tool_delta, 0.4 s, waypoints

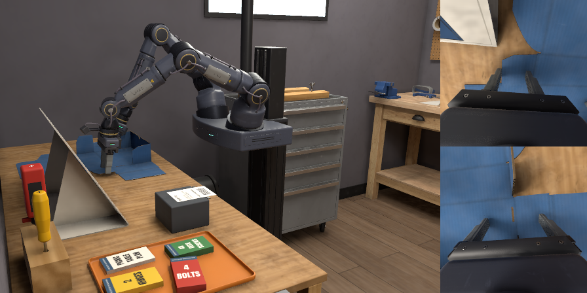R -485 476 1721, -40 89 -22, -49 0 87, 109. L -413 470 1423, -14 99 0, -49 -7 87, 52. Base. Camera 494, 0 26 96, 100 -1 0

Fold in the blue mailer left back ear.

R494500510499501500501 L505533460498500500499 B500500500
